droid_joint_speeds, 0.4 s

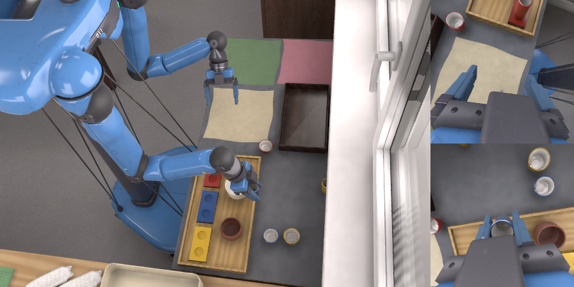R joints 2 -3 120 1 -95 -1, 483 -224 119, 38 0 -93, 0 -100 0, 38. L joints 11 -19 131 38 -110 -80, 319 131 125, 7 -57 -82, -99 -12 0, 94. Torso joints 641. Base. Camera 649 -856 1479, -20 50 -84, 98 16 -14

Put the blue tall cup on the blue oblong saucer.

[0.20, -0.50, 0.47, 0.07, 0.02, -0.18, 0.62, 0.00, 0.00, 0.00, 0.00, 0.00, 0.00, 0.00, 0.000, 0.000, 0.000, 0.000]
